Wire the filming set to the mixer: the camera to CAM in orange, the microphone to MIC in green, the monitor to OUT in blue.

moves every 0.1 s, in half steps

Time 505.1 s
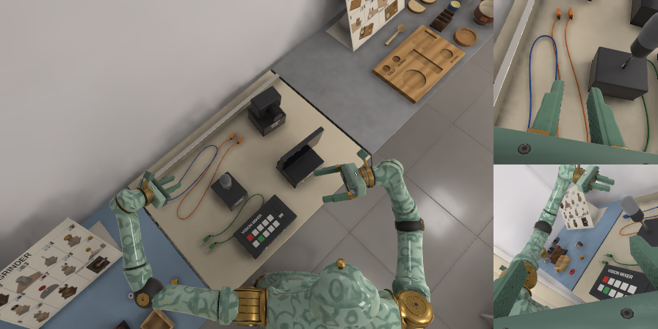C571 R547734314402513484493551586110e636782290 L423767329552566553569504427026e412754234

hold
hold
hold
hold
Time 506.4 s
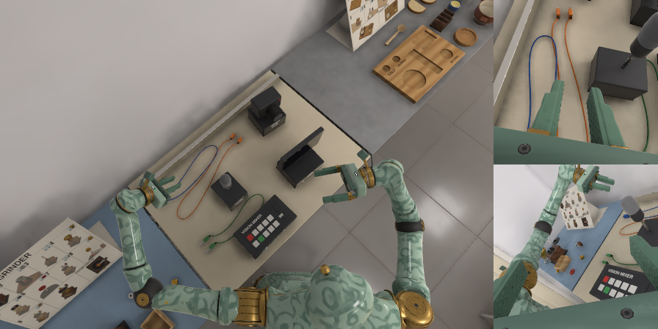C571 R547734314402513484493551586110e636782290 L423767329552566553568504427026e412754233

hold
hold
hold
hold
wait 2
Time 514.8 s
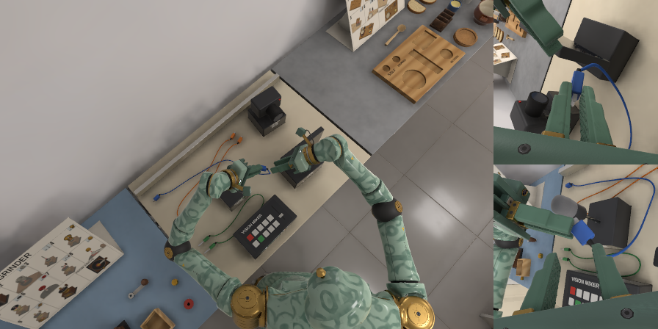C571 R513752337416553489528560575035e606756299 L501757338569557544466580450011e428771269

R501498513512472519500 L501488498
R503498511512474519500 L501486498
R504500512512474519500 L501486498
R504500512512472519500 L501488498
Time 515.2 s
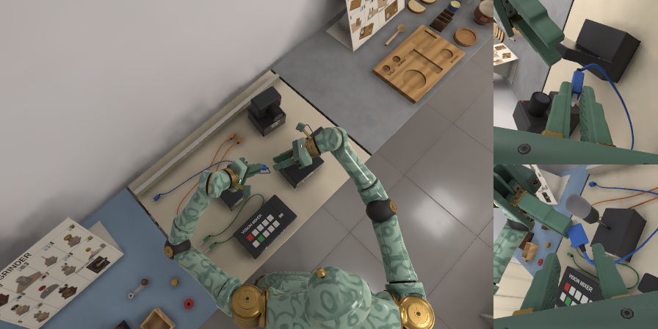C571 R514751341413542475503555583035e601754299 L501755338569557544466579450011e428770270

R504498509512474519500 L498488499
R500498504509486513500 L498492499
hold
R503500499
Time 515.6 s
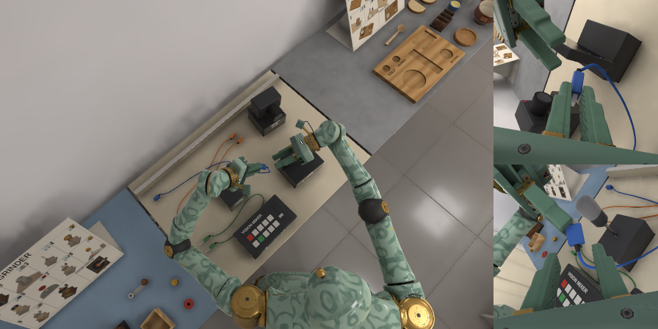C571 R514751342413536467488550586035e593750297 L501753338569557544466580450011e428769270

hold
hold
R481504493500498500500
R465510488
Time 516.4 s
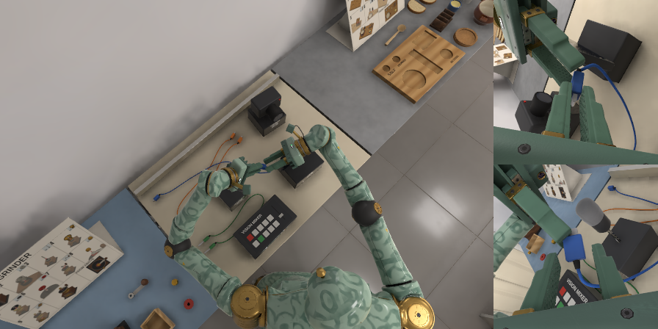C571 R506754339413536466487549586035e588751296 L501753338569557544466580450011e428769270

R492502495
R497500498
L501498498
hold
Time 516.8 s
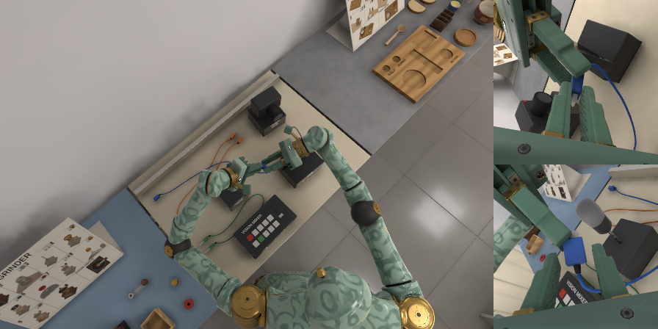C571 R504755339413536466487549586035e587751296 L501753338569557544466580450011e428769270

R501498498500500500465
hold
hold
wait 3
L501498498500500500515
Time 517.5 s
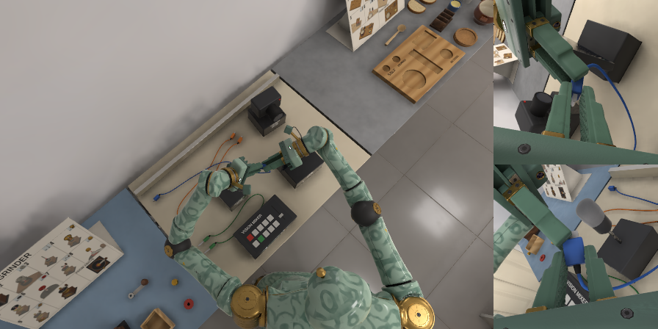C571 R504755339413536466487549586020e587751296 L501753338569557544466580450011e428769270

hold
R498500499
hold
L483486489
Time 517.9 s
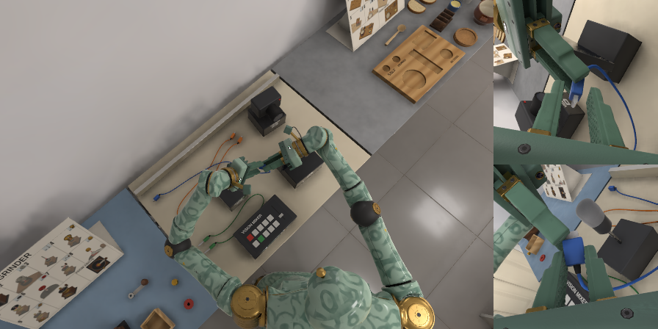C571 R504755339413536466487549586020e587751296 L501753338569557544466579450026e429769271

L454462471
R505500496504502493500 L450458466
R511502490512506481500 L474478481
R518508486517508473500
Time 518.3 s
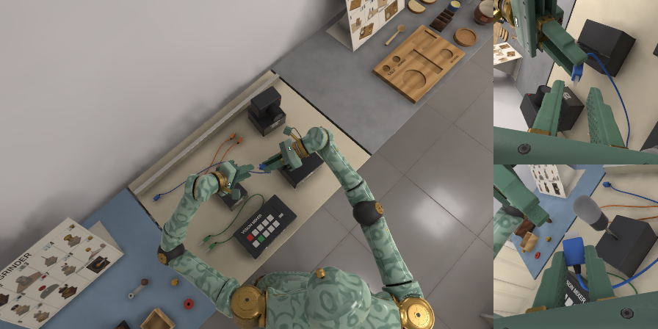C571 R505755338415543470492546588020e591752297 L493747333570557544466580450026e424765265

R524512484520510472500
R527512479519512474500e553512510
R531514477518514476500
R536522476519514477500
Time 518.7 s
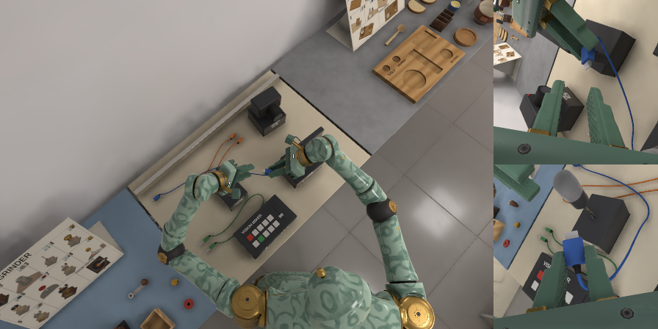C571 R510758335422561483507535593020e603755299 L493747333570557544466580450026e424765266

R544532475519516477500
R554544477517520480500
R566554478514522481500
R573560482513524482500
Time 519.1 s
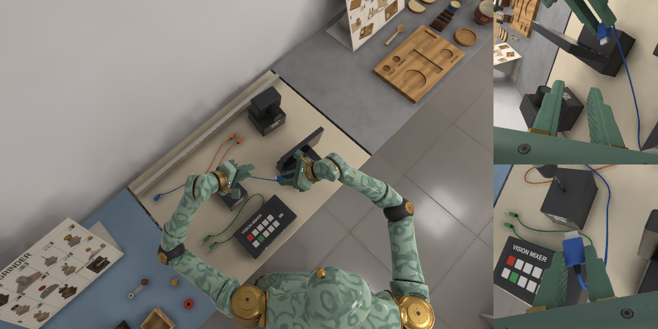C571 R523769330433574506528517595020e619758299 L493747333570557544466580450026e424765266

R575564486512524484500
R574568492510524488500
R574570499507528488500
R572574505506530490500
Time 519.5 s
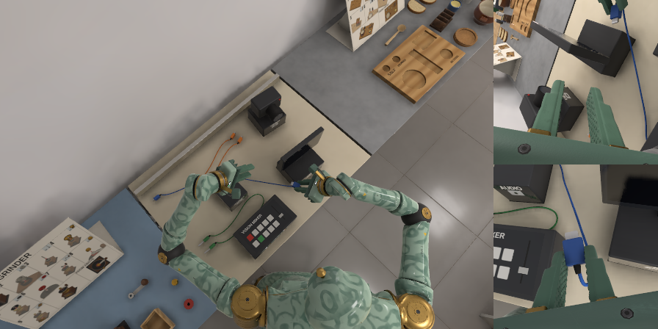C571 R539784329444579525548506588020e636764295 L493747333570557544466580450026e424765266

R568576512506530494500e550542472
R563576520505530496500e542548470
R560578528506530499500e535546470
R553576536506530501500
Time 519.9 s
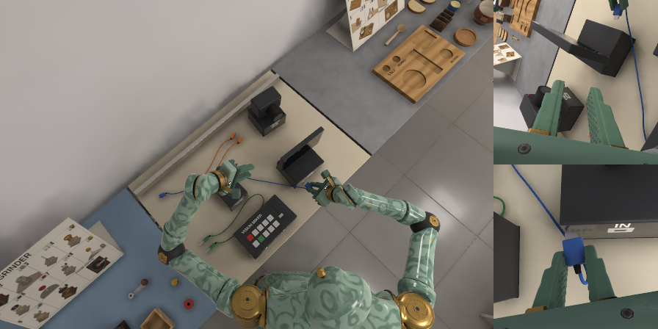C571 R553801333454579540567501575020e646774288 L493747333570557544466580450026e424765266

R547576546505530503500
R535558538505524503500
R515528517
hold
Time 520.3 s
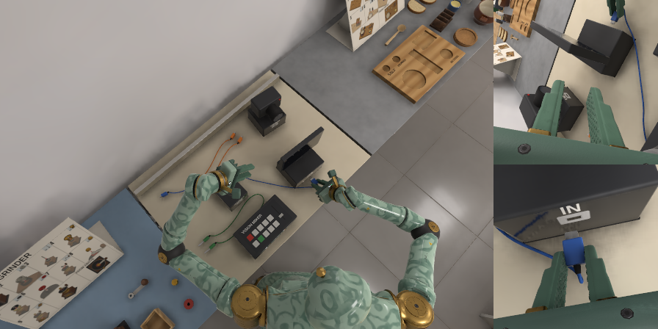C571 R561813341459577550578501563020e649782284 L493747333569557544466579450026e424765266

L499498497
hold
R500498500
R500498500500502500500
hold
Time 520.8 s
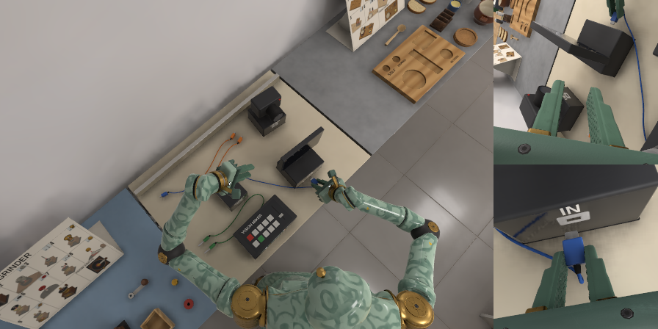C571 R561813341460577550578500563020e648782284 L493747333569557544466580450026e424765266

R500498500500500500500
hold
R500498500
hold
R500498500
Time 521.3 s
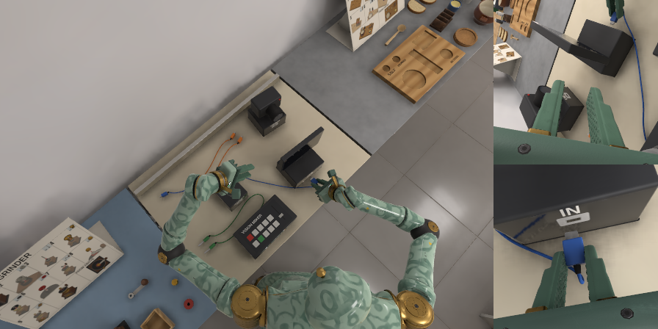C571 R560813341460577550578500562020e648782284 L493747333569557544466580450026e424765266

R500494507506500501500
R500492514510500504500
R499494513
R495498508
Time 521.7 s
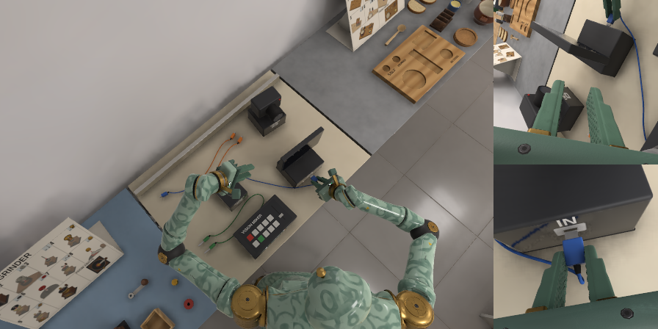C571 R560812344458574553578499563020e648782284 L493747333569557544466580450026e424765266

R493500507
R494500506
R496498507503500499500
R493498507
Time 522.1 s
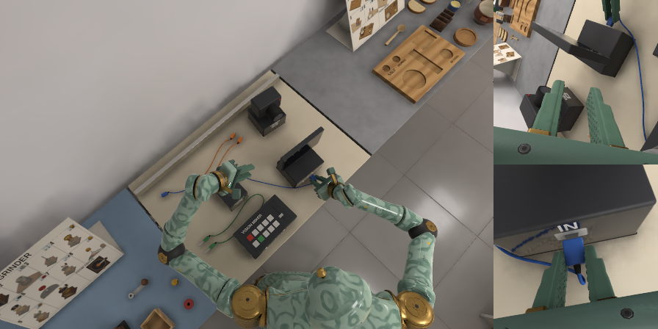C571 R559813345459574553578499563020e647782285 L493747333569557544466580450026e424765266

hold
hold
R493498507
R491498511
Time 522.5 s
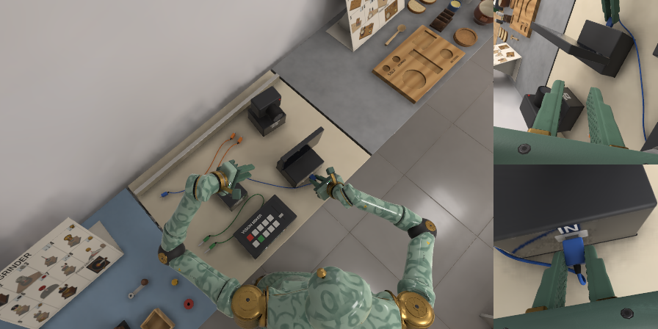C571 R559812345459574553578498562020e646782285 L493747333569557544466580450026e424765266

R489498514
R489498514
hold
R491498511503500502500
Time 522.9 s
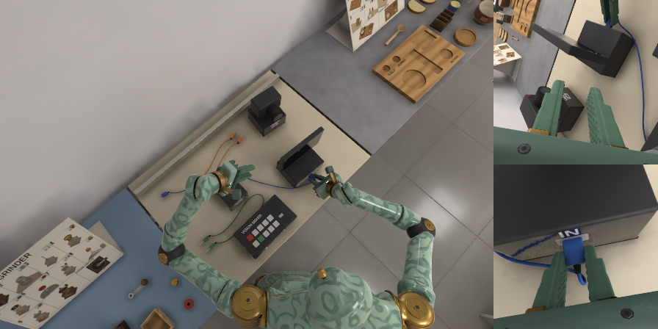C571 R558812346459575553578499562020e645782286 L493747332569557544466580450026e424765266

R496498507
R499498502
R501498498
R501498498
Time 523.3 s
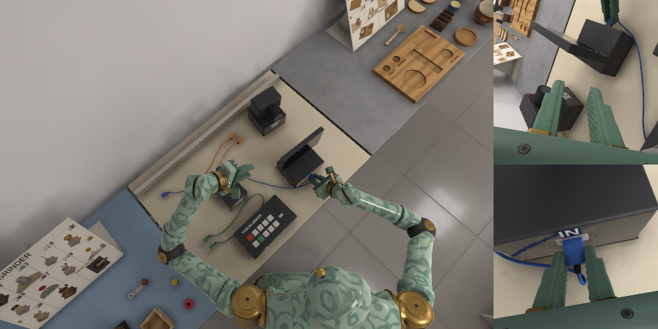C571 R558812346459574553578498562020e646782286 L493747333569557544466580450026e424765266

R499498497
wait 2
R498498499500500500515
R498496499500500500513
R504490493
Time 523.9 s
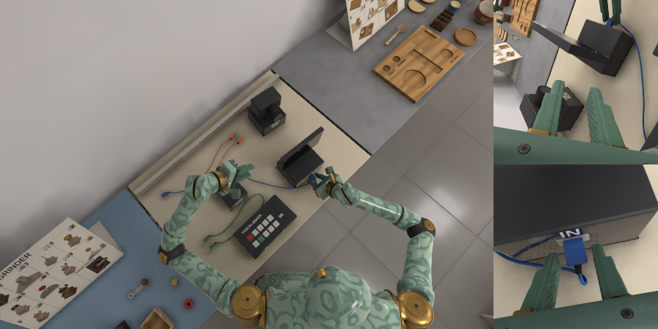C571 R558812346459574554578498562033e645782286 L493747333569557544466580450026e424765266

R511480486
R522460472
R529448461
R520464472
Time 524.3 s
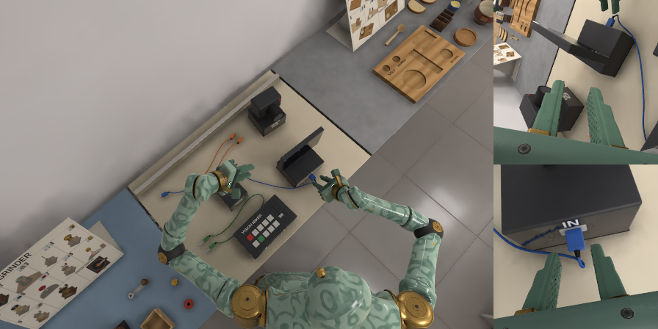C571 R563805340459574554578498562033e651778284 L493747333570557544466580450026e424765266

hold
hold
hold
hold
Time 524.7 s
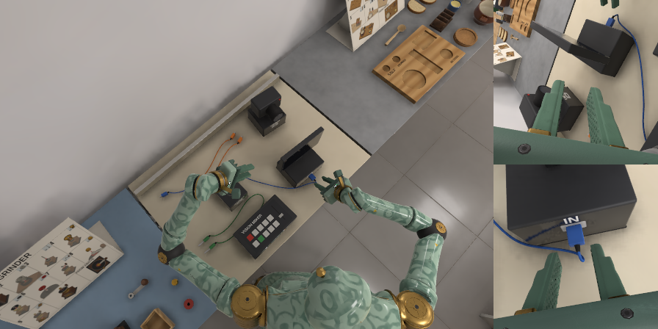C571 R563803339459574554578498562033e652777284 L493747333569557544466580450026e424765266

hold
hold
R501500498
hold
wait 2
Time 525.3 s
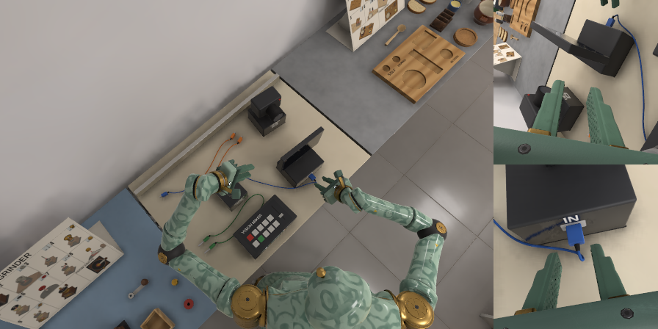C571 R563803339459574554578498562033e652777284 L493747333569557544466580450026e424765266

L455506512493488500500
L410514524485476502500
L392520525482472503500
L392522525482472503500
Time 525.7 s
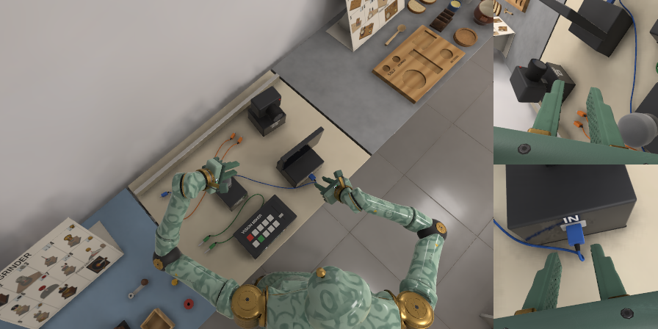C571 R563803339459574554578498562033e652777284 L477750337563562547473574438026e421763260

L395528521482472503500
L395538517480472502500
L398548512480472502500
L403554508477474502500
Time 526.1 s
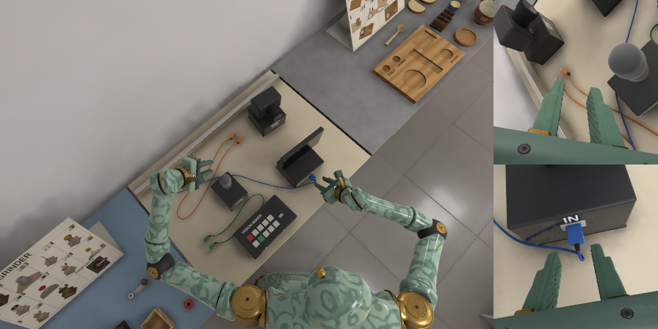C571 R563803339459574554578498562033e652777284 L454758341552570549487564424026e418760253

L406560503477474502500
L409564498479474503500
L410566493479476503500
L412568490479476503500
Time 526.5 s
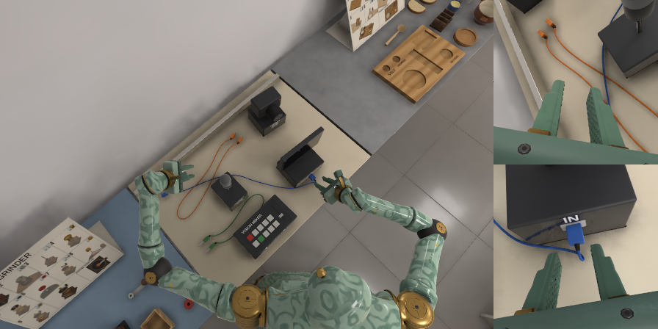C571 R563803339459574554578498562033e652777284 L434772340542578546502550413026e416759249

L414570486479476503500
L414570484479476503500
L414568479479476503500
L417568474479476503500
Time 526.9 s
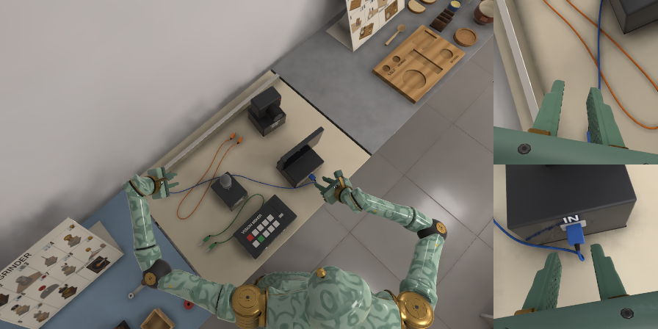C571 R563803339459574554578498562033e652777284 L417786337535585540516537408026e416760248

L418568470481476504500
L418566465481478504500
L420568462480478506500
L429562463481478507500
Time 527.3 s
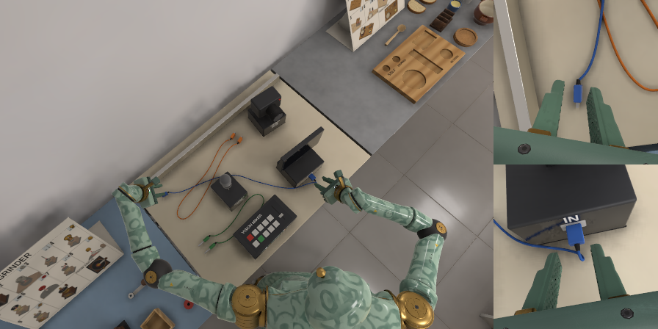C571 R563803339459574554578498562033e652777284 L398802330527591532532523408026e416762248

L457538475490486505500
hold
hold
L500498500
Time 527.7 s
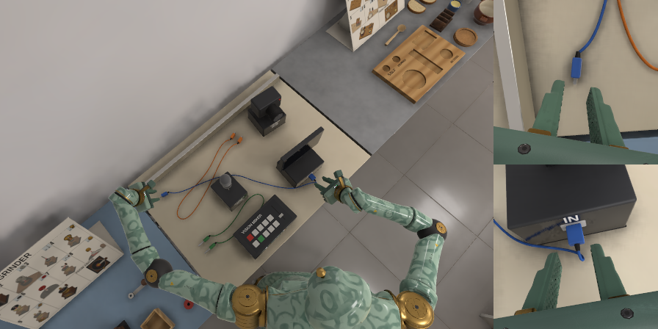C571 R563803339459574554578498562033e652777284 L391809326522594528539518410026e416762248

hold
hold
L504518500507486504500
L511538502514474508500
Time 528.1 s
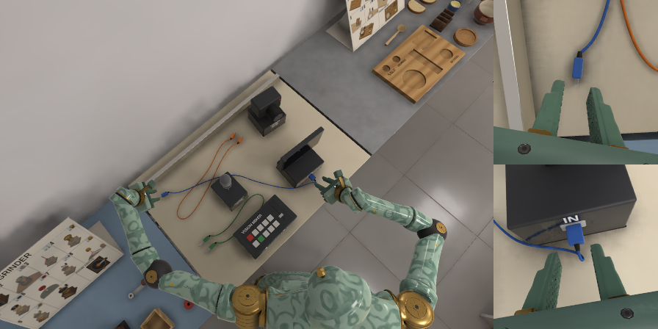C571 R563803339459574554578498562033e652777284 L391811326519593530542520412026e415762246

L512540507511482505500
R501498498 L510536514
L508530514
L505522508
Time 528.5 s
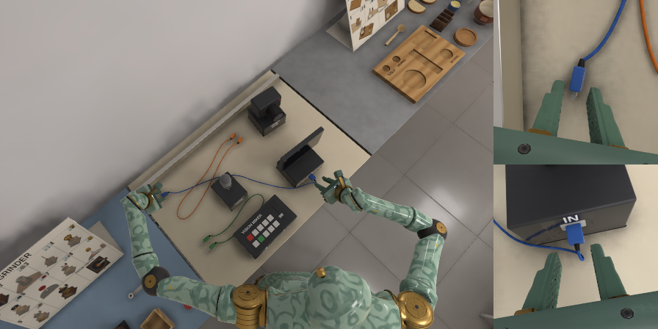C571 R563803339459574554578498562033e652777284 L393819329514592536549525416026e414764242

L502512504
L502506501
L502504501
hold
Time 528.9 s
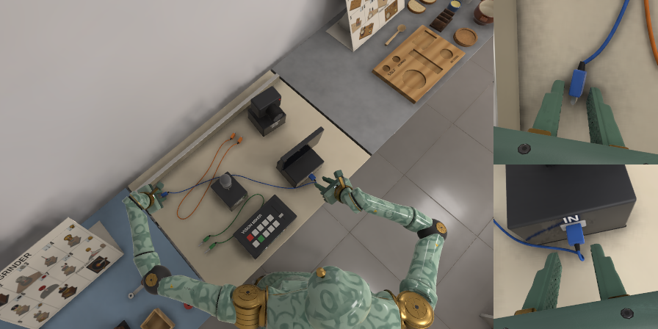C571 R563803339459574554578498562033e652777284 L393821329514592536549525416026e415765243

hold
L500498500500500500474
hold
hold
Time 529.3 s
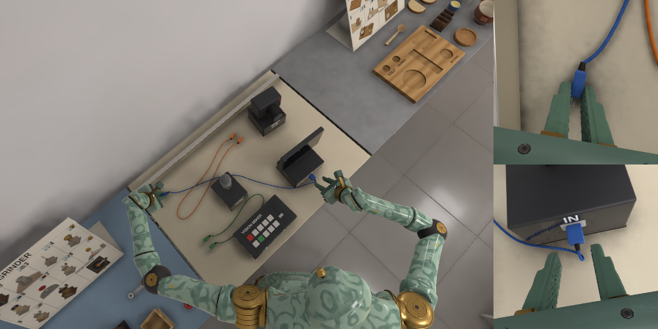C571 R563803339459574554578498562033e652777284 L393821329514592536549525416012e415765243

hold
hold
hold
L500502500500500500515
